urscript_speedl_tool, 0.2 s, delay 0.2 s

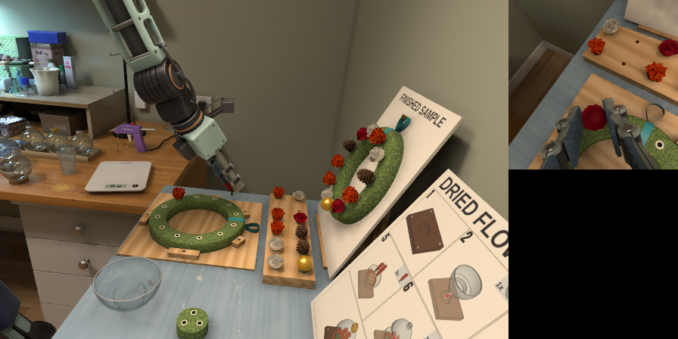R -29 337 708, 44 81 38, 64 0 -76, 28. Camera 410, 3 40 92, 100 -7 0

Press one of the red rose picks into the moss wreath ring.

speedl(in_tool([-0.035, 0.001, 0.047, 0.00, 0.00, 0.00]), a=5)
rq_move(209)
